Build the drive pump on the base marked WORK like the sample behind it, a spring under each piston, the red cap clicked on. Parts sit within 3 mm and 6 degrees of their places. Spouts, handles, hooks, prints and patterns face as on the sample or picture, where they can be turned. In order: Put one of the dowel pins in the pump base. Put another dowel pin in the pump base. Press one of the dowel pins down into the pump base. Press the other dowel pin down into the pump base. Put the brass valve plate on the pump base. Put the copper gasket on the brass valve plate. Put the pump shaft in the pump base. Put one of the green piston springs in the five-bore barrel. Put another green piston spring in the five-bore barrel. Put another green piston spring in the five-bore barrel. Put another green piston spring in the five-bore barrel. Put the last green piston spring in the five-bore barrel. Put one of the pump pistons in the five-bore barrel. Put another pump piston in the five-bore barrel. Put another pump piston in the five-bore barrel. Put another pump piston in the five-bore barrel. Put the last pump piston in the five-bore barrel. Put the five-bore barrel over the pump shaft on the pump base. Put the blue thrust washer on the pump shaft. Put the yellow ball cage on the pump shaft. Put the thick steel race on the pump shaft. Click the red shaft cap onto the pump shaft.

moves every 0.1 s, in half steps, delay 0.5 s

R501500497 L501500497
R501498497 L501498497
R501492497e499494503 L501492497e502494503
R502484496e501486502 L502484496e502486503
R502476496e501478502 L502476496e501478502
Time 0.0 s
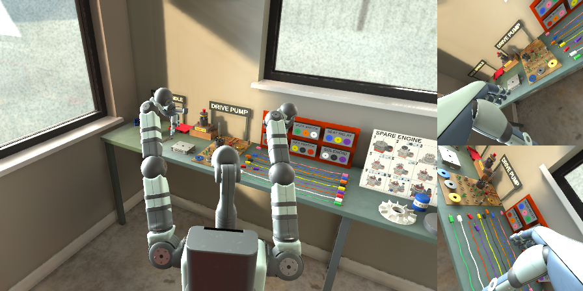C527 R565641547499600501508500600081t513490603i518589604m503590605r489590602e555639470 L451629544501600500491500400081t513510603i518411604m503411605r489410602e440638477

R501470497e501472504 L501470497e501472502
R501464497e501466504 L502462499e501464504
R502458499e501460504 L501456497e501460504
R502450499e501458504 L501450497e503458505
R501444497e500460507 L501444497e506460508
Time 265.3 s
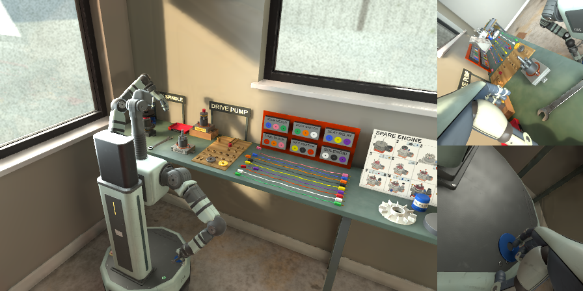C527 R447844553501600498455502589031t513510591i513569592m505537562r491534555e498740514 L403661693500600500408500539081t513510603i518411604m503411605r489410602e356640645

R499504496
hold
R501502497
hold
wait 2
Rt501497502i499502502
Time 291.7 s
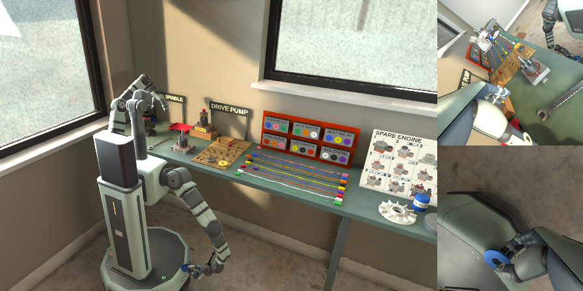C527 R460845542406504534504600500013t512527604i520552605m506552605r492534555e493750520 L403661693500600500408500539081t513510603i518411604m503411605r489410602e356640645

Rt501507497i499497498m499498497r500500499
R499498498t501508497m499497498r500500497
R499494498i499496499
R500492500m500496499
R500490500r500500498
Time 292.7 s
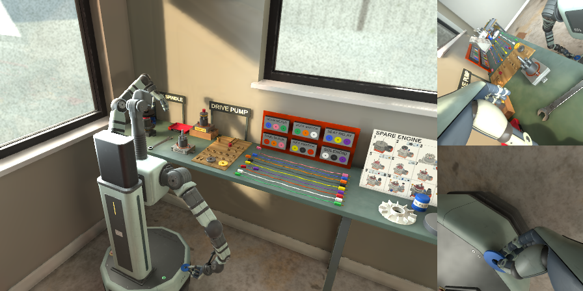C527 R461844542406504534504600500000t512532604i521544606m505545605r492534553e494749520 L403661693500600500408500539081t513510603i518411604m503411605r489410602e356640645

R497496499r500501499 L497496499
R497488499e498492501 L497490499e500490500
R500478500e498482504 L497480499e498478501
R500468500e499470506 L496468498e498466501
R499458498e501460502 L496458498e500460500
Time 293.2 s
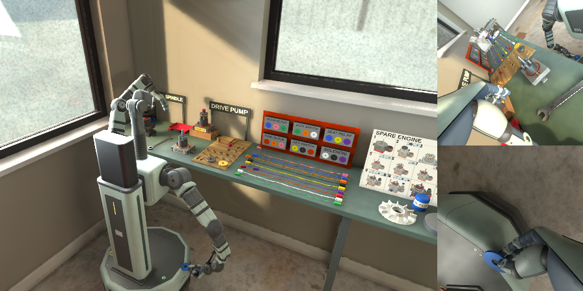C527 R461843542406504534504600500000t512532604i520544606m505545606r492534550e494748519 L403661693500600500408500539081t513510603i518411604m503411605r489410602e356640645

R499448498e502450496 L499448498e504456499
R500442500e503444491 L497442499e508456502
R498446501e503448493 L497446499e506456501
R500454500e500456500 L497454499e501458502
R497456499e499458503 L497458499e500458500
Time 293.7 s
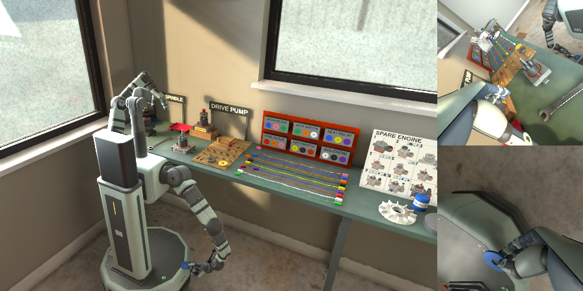C527 R461839542406504534504600500000t512532604i520544606m505545606r492535549e494744519 L403657693500600500408500539081t513510603i518411604m503411605r489410602e356636645

R499454498e501456502 L497456499e501458502
R499454498e501456502 L497454499e501456502
R499452498e501456502 L499452498e501456502
R498456501e499460503 L499458498e498456501
R498456501e499458503 L497458499e500456500
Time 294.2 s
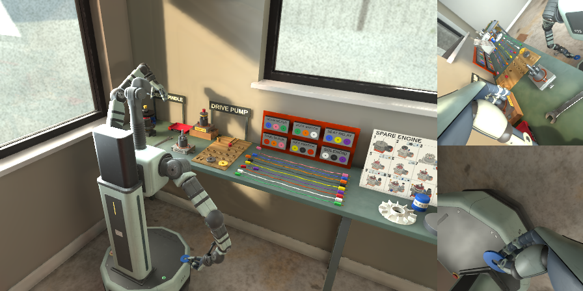C527 R461826542406504534504600500000t512532604i520544606m505545606r492535549e494731517 L403644693500600500408500539081t513510603i518411604m503411605r489410602e357625645

R498456501e499458503 L496456498e500456500
R499454498e501456502 L496454498e500456500
R499454498e502456499 L496452498e501458502
R500454500e500456500 L497454499e501458502
R500454500e499458503 L497456499e501456502
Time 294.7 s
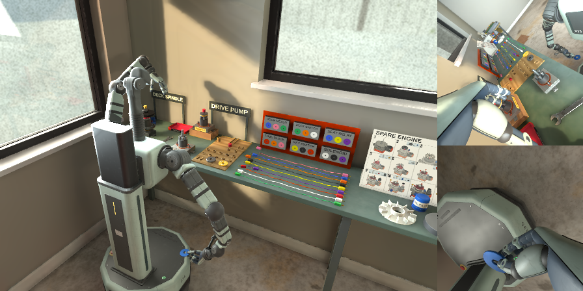C527 R461814542406504534504600500000t512532604i520544606m505545606r492535549e494719517 L403632693500600500408500539081t513510603i518411604m503411605r489410602e357613645

R499456498e499458503 L497458499e500456500
R497454499e501456502 L497456499e500458500
R498456501e501458502 L496456498e500458500
R500462500e499464506 L496460498e498458501
R499472498e495474513 L497472499e494460502
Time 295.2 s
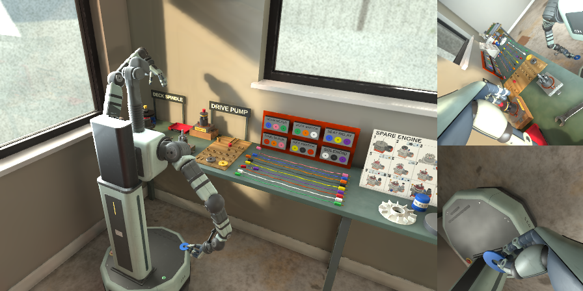C527 R461803542406504534504600500000t512532604i520544606m505545606r492535549e494708517 L403620693500600500408500539081t513510603i518411604m503411605r489410602e357601645

R499482498e497484509 L499484498e494474502
hold
R498498501
hold
hold
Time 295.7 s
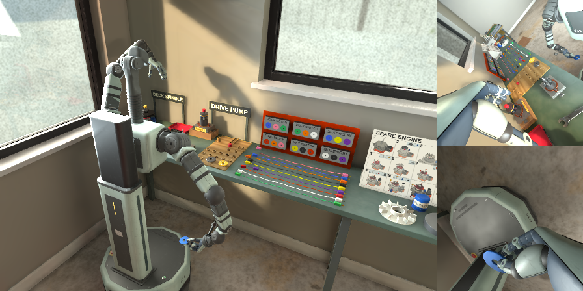C527 R461792542406504534504600500000t512532604i520544606m505545606r492535549e494697518 L403610693500600500408500539081t513510603i518411604m503411605r489410602e357590645

hold
R497496499 L496496498
R497490499e501492502 L497490499e503494501
R500480500e501482502 L497480499e503482501
R500468500e499472503 L497470499e501470502
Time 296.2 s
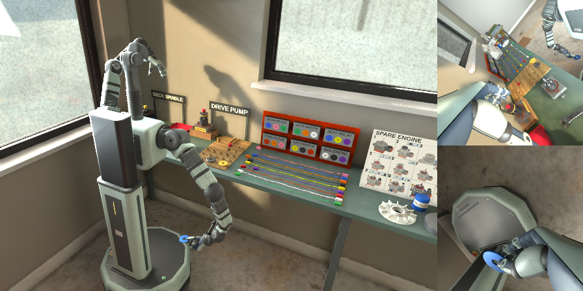C527 R461790542406504534504600500000t512532604i520544606m505545606r492535549e494695519 L403608693500600500408500539081t513510603i518411604m503411605r489410602e356587645

R499460498e499462503 L496460498e500462500
R497450499e502452499 L496450498e503456501
R500442500e504444492 L496442498e507456500
R499444498t500507498i498495498r500501499e504446492 L497446499e508458502
R499452498e503452498 L497452499e504458502
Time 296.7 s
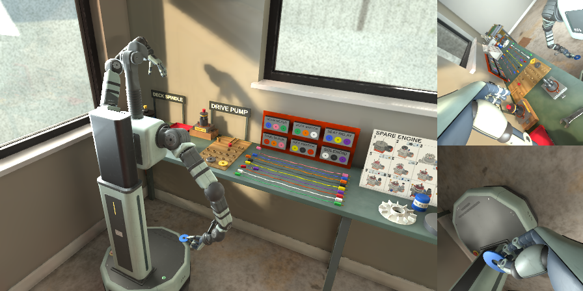C527 R461788542406504534504600500000t512532604i520544606m505545606r492535549e494693519 L403606693500600500408500539081t513510603i518411604m503411605r489410602e356585645

R497456499e501458502 L497456499e501458502
R498454501e500458500 L497454499e500456500
R498454501e500456500 L496454498e501458502
R499456498e501458502 L496456498e500458500
R499458498i500497499e499462503 L496460498e498458501
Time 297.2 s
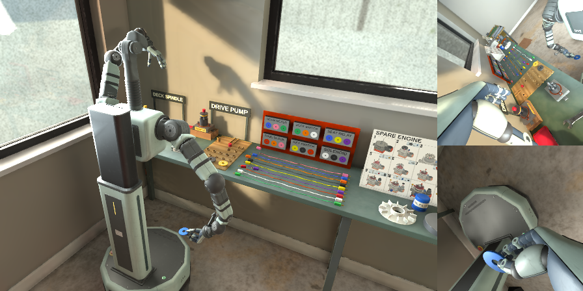C527 R461775542406504534504600500000t512532604i520544606m505545606r492535549e494680517 L403593693500600500408500539081t513510603i518411604m503411605r489410602e357574645

R497458499e499460503 L497460499e498458501
R497454499e501456502 L497456499e501456502
R499454498e501456502 L496454498e501456502
R500454500e501458502 L496454498e501456502
R498454501e501456502 L496454498e501458502
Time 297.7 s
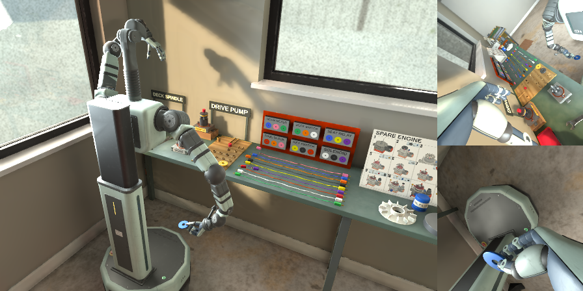C527 R461764542406504534504600500000t511531604i519543606m505544605r492536548e495669517 L403581693500600500408500539081t513510603i518411604m503411605r489410602e357562645

R497454499e500456500 L497454499e503458501
R499454498e500458500 L497456499e501458502
R499456498e499460503 L496458498e501458502
R499456498e501458502 L496456498e500456500
R497460499e499462506 L496458498e498458501
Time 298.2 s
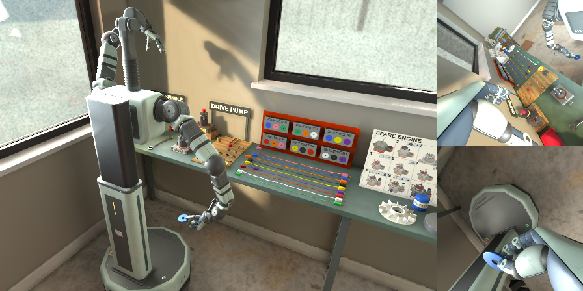C527 R461753542406504534504600500000t512531604i520543606m505545606r492536548e494657517 L403570693500600500408500539081t513510603i518411604m503411605r489410602e357551645

R497466499e498470511 L496468498e494458502
R497476499e498480511 L496478498e494468502
hold
hold
L497498499
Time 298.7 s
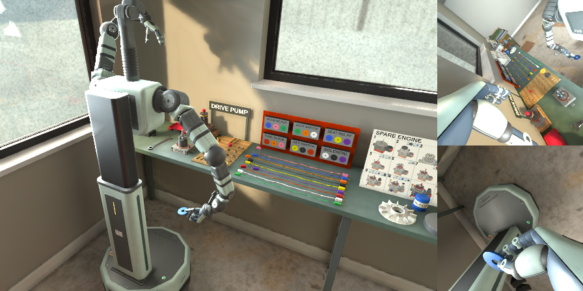C527 R461741542406504534504600500000t512531604i520543606m505545606r492536548e494646517 L403559693500600500408500539081t513510603i518411604m503411605r489410602e357539645

hold
hold
R506470501t502507498 L499522498
R511442502 L501546502
R515422504500502500500 L499560503
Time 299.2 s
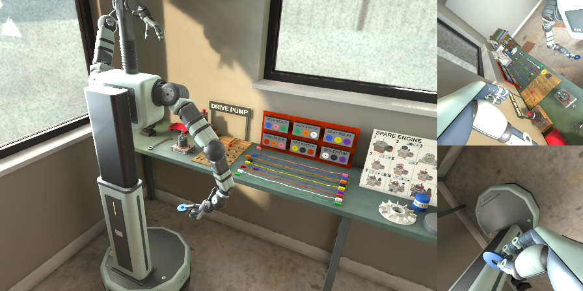C527 R460737542406504534504600500000t512531604i520543606m505545606r492536548e494641519 L403554693500600500408500539081t513510603i518411604m503411605r489410602e356533645

R515416504500504500500 L501562504
R518410505499506503500 L501564504
R517412503499506503500 L502562503
R513428505 L501552502
R511440502501504502500 L499542503
